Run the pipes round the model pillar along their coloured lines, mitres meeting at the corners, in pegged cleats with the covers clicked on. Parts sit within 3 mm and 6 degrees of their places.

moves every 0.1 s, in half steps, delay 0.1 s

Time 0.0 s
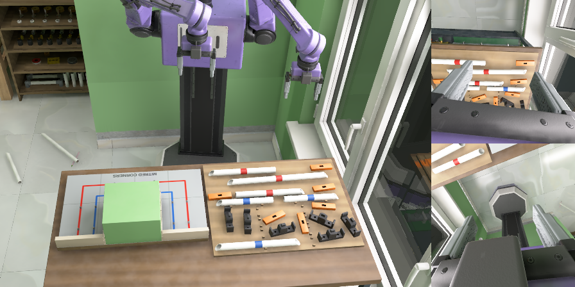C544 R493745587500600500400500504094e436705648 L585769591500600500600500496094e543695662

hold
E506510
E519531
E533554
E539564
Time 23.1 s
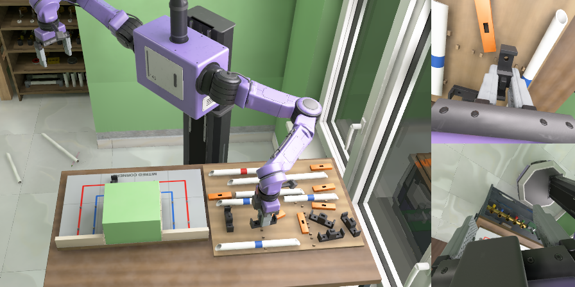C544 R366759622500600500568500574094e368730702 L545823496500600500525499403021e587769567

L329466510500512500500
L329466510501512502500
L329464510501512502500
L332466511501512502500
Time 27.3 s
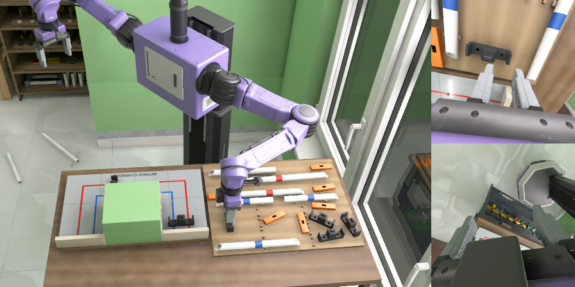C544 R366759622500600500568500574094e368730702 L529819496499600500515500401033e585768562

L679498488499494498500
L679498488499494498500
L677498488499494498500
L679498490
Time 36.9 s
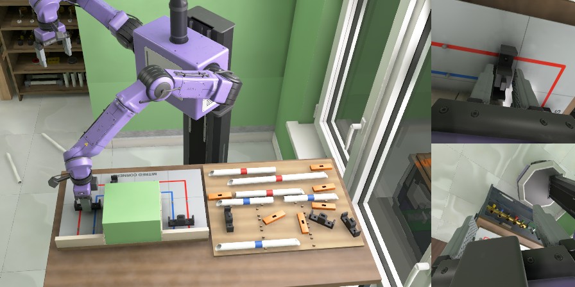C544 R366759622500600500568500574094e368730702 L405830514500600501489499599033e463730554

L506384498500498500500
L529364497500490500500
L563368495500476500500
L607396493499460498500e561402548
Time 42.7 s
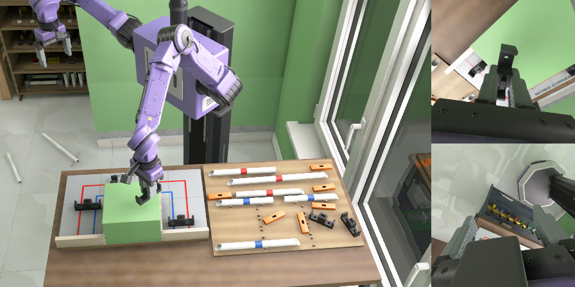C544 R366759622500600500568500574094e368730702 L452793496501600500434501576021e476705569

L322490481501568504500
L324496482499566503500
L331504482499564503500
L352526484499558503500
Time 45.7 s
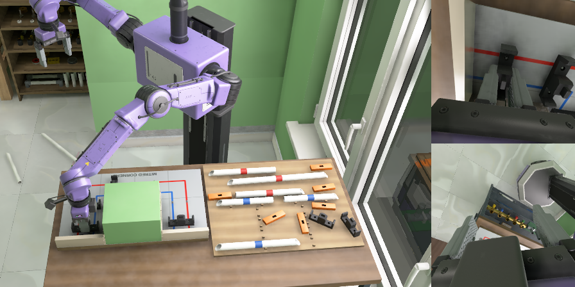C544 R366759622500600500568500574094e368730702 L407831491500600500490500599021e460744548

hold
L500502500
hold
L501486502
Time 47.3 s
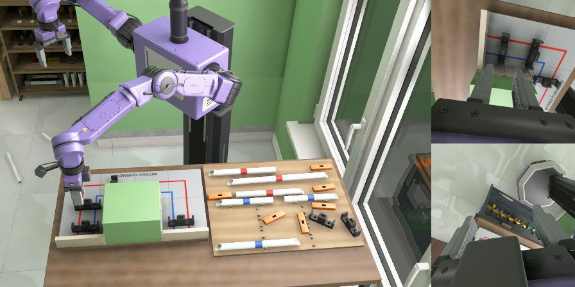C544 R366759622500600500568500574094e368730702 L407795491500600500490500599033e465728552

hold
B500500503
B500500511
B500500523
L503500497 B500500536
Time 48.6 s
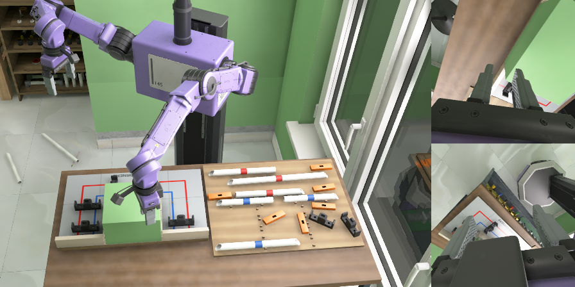C544 R382759581500600500537500593094e355730657 L466795474500600500455500589033e499728551

B500500576
B500500571
B500500564
B500500556
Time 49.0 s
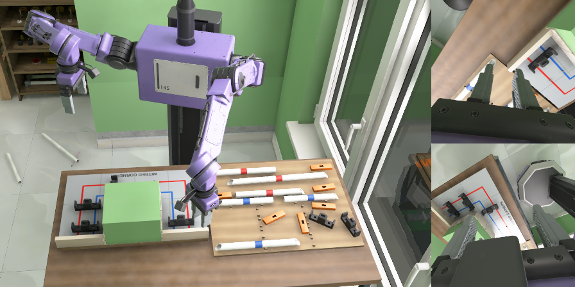C544 R400759558500600500513500599094e356730622 L509795475500600500435500576033e523728558

R499500502 L497500501 B500500545
B500500534
R497500503 B500500522
L496498500 B500500510
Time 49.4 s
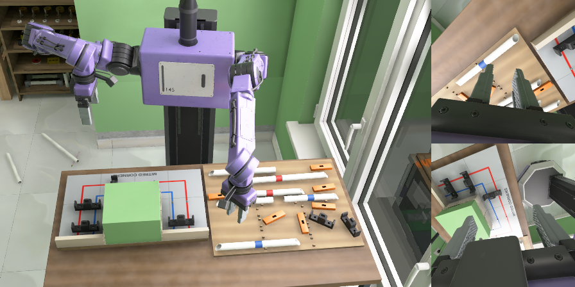C544 R412759548500600500501500600094e359730608 L529795479500600500426500567033e532728562

R497500503 L496500500
hold
hold
hold
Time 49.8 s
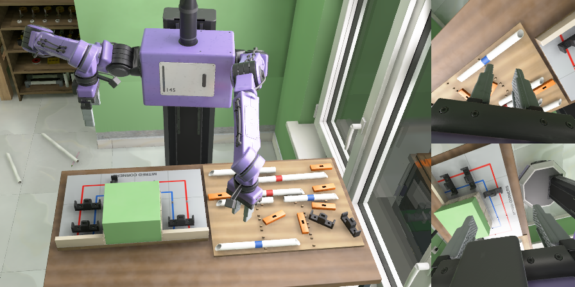C544 R412759548500600500500500600094e359730608 L530795479500600500425500566033e532728563

hold
hold
L500502500500502500500
L501504503502508501500
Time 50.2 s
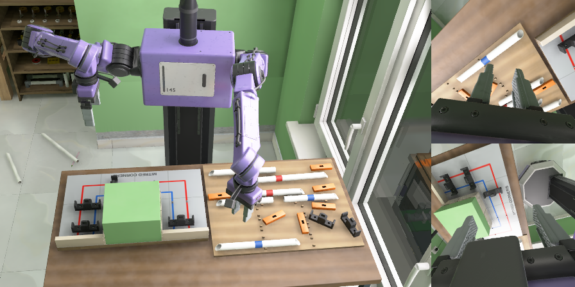C544 R412759548500600500500500600094e359730608 L530795479500600500425500567033e532728562

L505508504504514502500
L506512507504522502500
L509518509505530503500
L508522510507538503500
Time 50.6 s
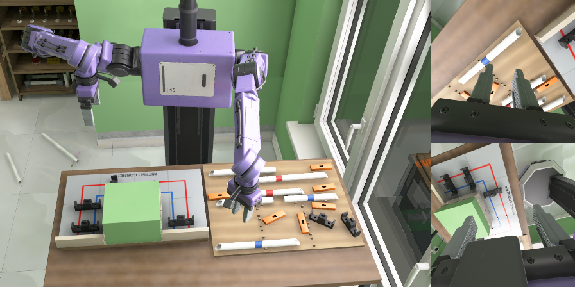C544 R412759548500600500500500600094e359730608 L531797480499600502433498574033e533729562

L511526514509544504500e524508491
L511528514509552504500e528510491
L514530517510560507500e533510491
L516532518511568510500e533514491
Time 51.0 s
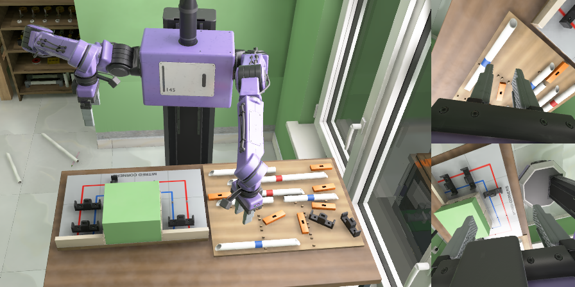C544 R412759548500600500500500600094e359730608 L533802482498600507455493589033e537730561

L518534519510574511500e535514490
L518536519508580515500e537516491
L519536522508586517500e543516489
L521536521509592519500e544522492
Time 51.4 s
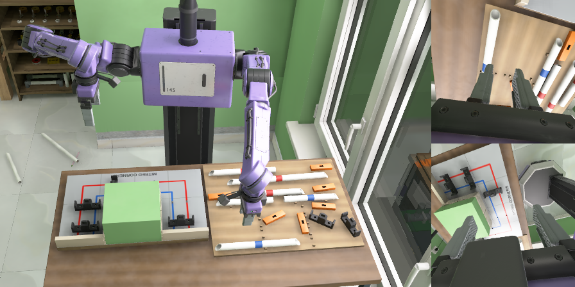C544 R412759548500600500500500600094e359730608 L535807485495599514497486599033e543733559

L521534521507598523500e545522492
L524532520504602524500e549524490
L527530519503606528500e550522497
L527528517500608529500e553524496
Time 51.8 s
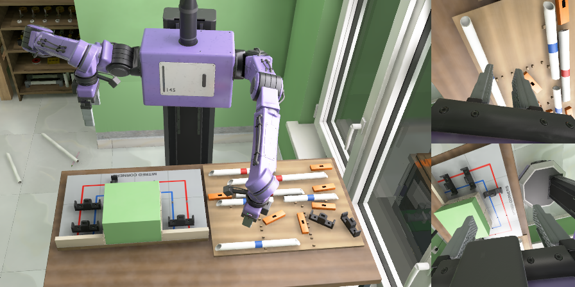C544 R412759548500600500500500600094e359730608 L538812488493598520545486588033e549735558

L533526515496612531500e555524499
L534524512494614532500e555526499
L540522510491616533500e556528502
L543518507488618534500e557530505
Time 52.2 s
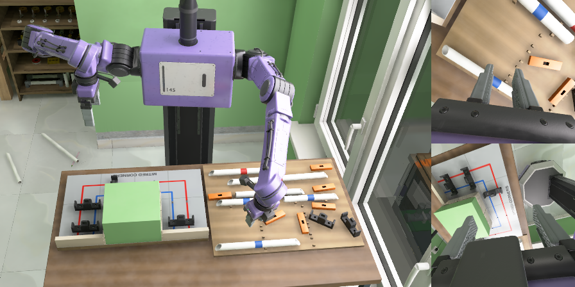C544 R412759548500600500500500600094e359730608 L544817491489596524592501538033e559740558

L548514507486618535500e561530506
L554510503484618534500e559528512
L560508504482618534500e559528512
L566506500479616532500e558528513
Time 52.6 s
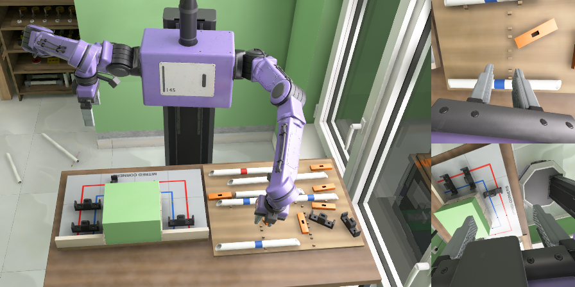C544 R412759548500600500500500600094e359730608 L552819491486596524594520474033e569745559

L571504500478614529500e558528518
L576500498476612528500e558528522
L580498498475610526500e555526523
L587496498473608520500e556522526
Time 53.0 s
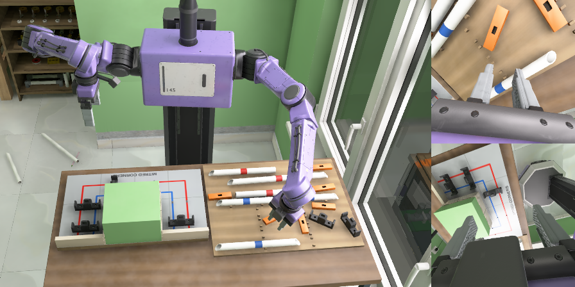C544 R412759548500600500500500600094e359730608 L564819491485597521556526422033e578749562

L590494500472606518500e555520528
L596492503474602514500e553522529
L598490503474598512500e550524530
L600490507476592509500e547520531
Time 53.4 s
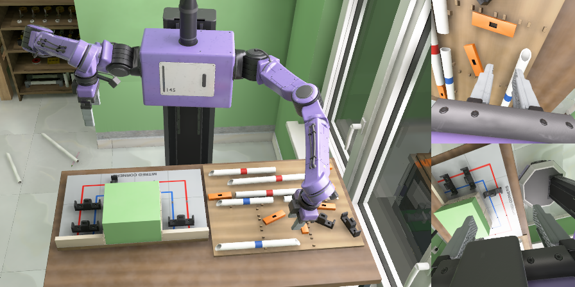C544 R412759548500600500500500600094e359730608 L579818491486598515502515401033e587753566

L601488510478588505500e545518532
L602486512479584503500e543514535
L602486514480580500500e540516532
L598486517481576498500e539512534
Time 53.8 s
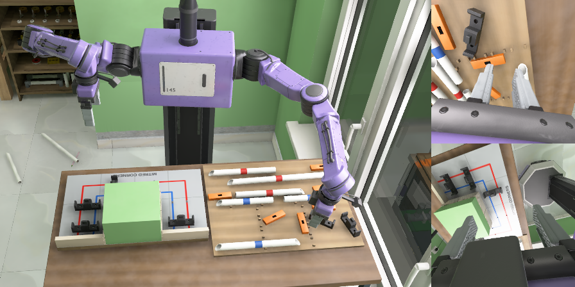C544 R412759548500600500500500600094e359730608 L595816493489599509456503410033e594756571

L595486518484570497500e534512531
L592484521486564496500e531512532
L587484522487558494500
L580486522490552493500
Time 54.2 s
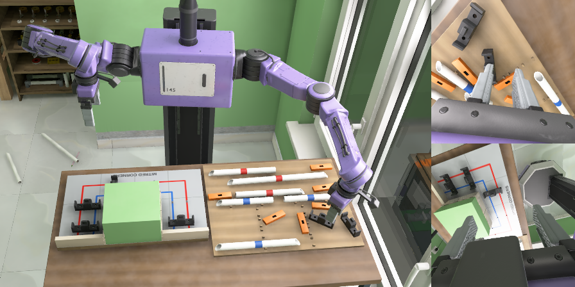C544 R412759548500600500500500600094e359730608 L610814496493600504426498432033e599758576

L571486522493546492500
L565486521494542493500e519506522
L555488519494536493500e518506517
L547490517496530494500e515506516
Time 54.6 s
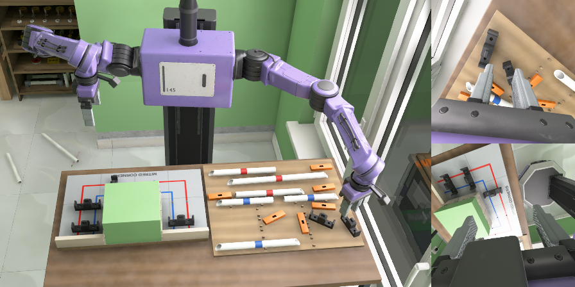C544 R412759548500600500500500600094e359730608 L621811499497600501412498452033e602758580

L540492514498524495500e509504513
L530492512497518497500
L521496507
L511498505499506497500
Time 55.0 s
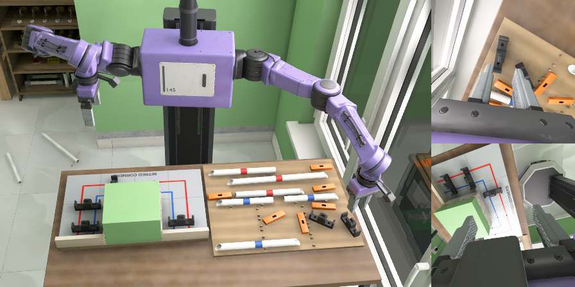C544 R412759548500600500500500600094e359730608 L626810501499600500407499462033e604759582

hold
hold
hold
L499514502
L499532502
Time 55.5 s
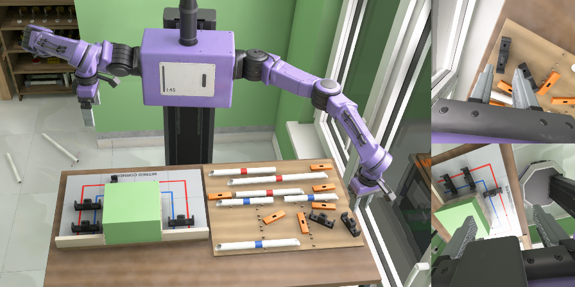C544 R412759548500600500500500600094e359730608 L627810502500600500407500464033e604759583

L498554504
L499566502
L499562502499500502500
L499552502
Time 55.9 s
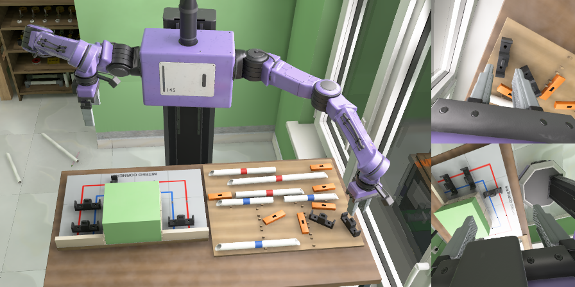C544 R412759548500600500500500600094e359730608 L627818502500600500407500464033e605761583

L499532502
hold
hold
hold
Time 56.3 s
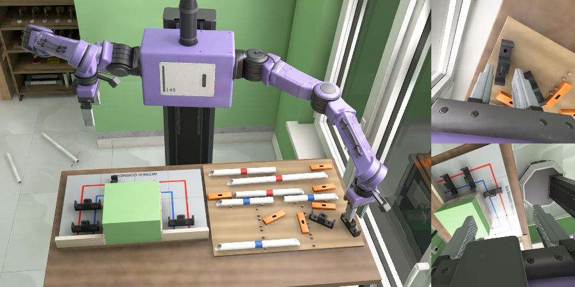C544 R412759548500600500500500600094e359730608 L627824502500600500407500464033e605763583

hold
L500520500
L500540500
L498556499
L498556499503500499500
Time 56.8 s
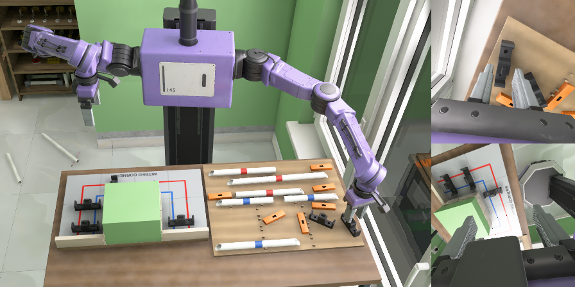C544 R412759548500600500500500600094e359730608 L627827502500600500407500464033e604764583

L500540500
hold
L499508502
L499502502498500499467
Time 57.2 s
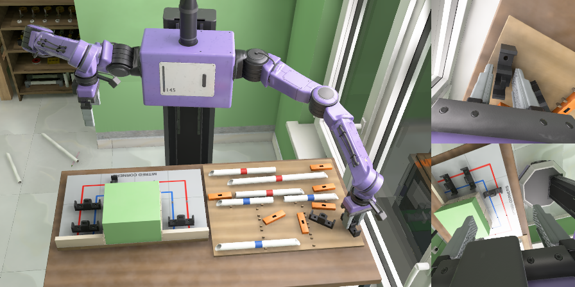C544 R412759548500600500500500600094e359730608 L627834502500600501407500464033e603766582

hold
L500500500
hold
hold
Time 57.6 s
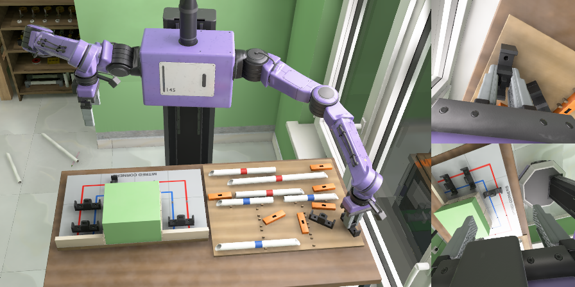C544 R412759548500600500500500600094e359730608 L626834502500600500407500464021e604766582

hold
L500474500e505498504
L496444500e508488510
L475404502500494500500
L448382507500486500500
L406396514502476501500
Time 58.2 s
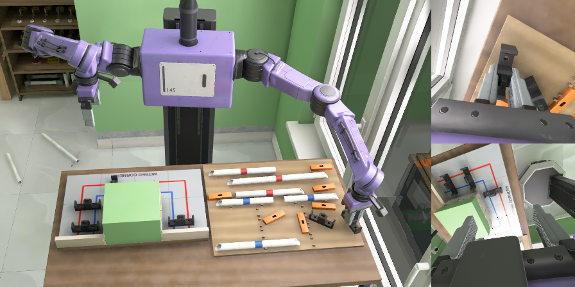C544 R412759548500600500500500600094e359730608 L625824502500600500407500462021e606762585

L369426521502466501500
L343464524502460501500e516486523
L330490525502456501500
L325504527501456503500
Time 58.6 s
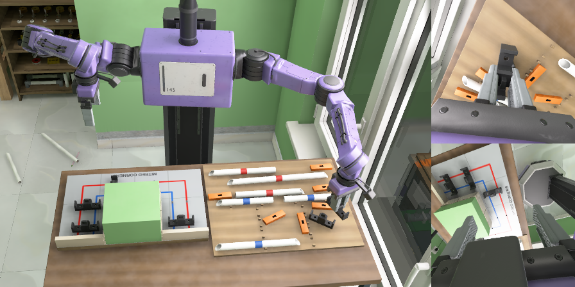C544 R412759548500600500500500600094e359730608 L605813505501600500415501447021e609759589

L323510526501456503500
L322512528501454503500
L322512528501454503500e476494462
L322512528501454503500e468494454
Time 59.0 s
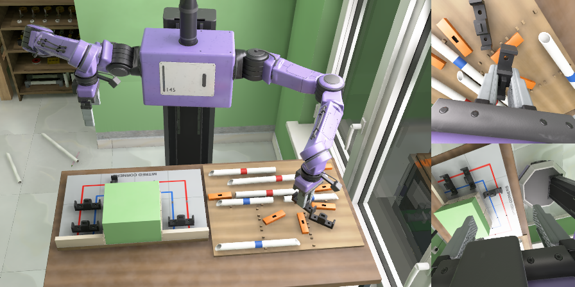C544 R412759548500600500500500600094e359730608 L577814509500600500431500428021e607757587

L322512528502454501500e459492446
L323512526502454501500e451488440
L323512526502456501500e437484431
L325510527499456502500e429482430
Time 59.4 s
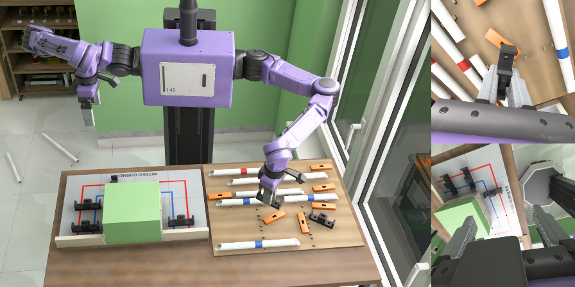C544 R412759548500600500500500600094e359730608 L549816513500600500452500413021e599755577

L325512527499456502500e420482430
L325510527499454502500e406482428
L327510526500454500500e394484429
L325510525500454500500
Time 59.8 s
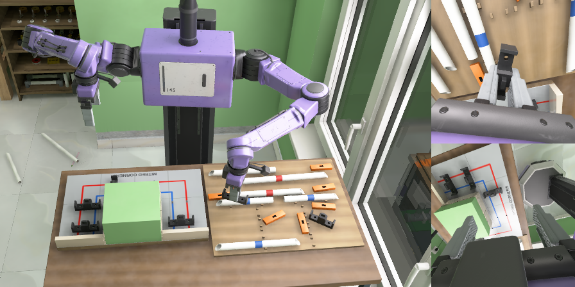C544 R412759548500600500500500600094e359730608 L521818517500600500474500403021e585752566

L327510526499456502500
L330512525499456502500e371486451
L341514524499458502500e374496462
L382526518499468502500
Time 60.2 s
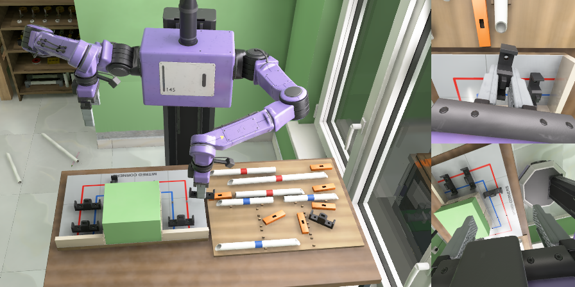C544 R412759548500600500500500600094e359730608 L494820521500600500499500400021e565750557

L426538512
L467534505
L489522499499496502500
L498508499
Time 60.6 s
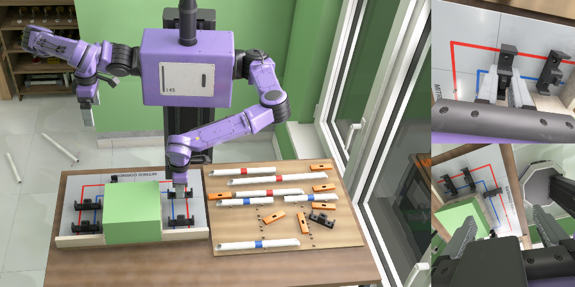C544 R412759548500600500500500600094e359730608 L481825523500600500510500400021e557752555

L500502500
hold
hold
L502508496
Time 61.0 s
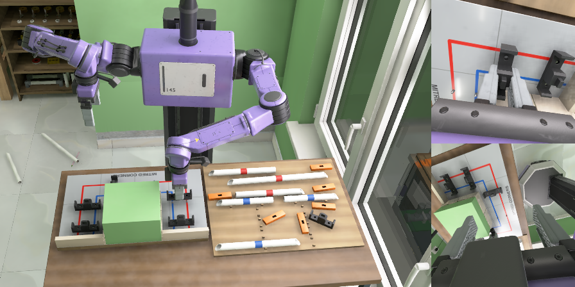C544 R412759548500600500500500600094e359730608 L481825523500600500510500401021e557752555

L503516495502500501500
L502522496
L501520498
L500522500
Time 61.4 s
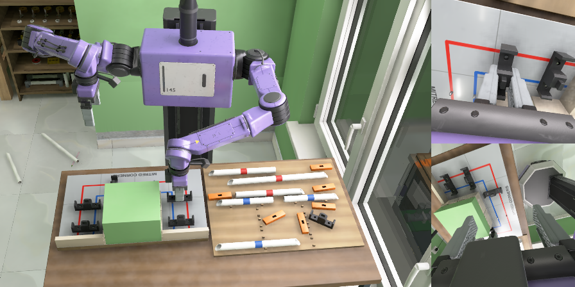C544 R412759548500600500500500600094e359730608 L481827522499600500510500401021e557753555

L500522500
L502518501
hold
hold
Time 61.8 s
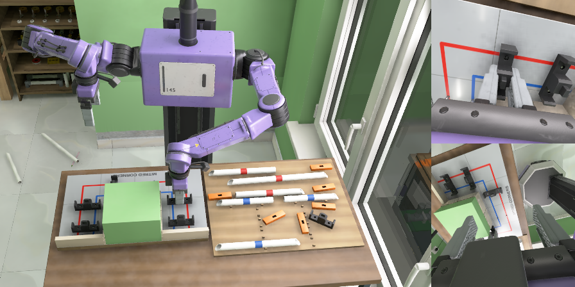C544 R412759548500600500500500600094e359730608 L481831522499600501511501401021e556755554

L500502500
hold
hold
L500502500500500500512
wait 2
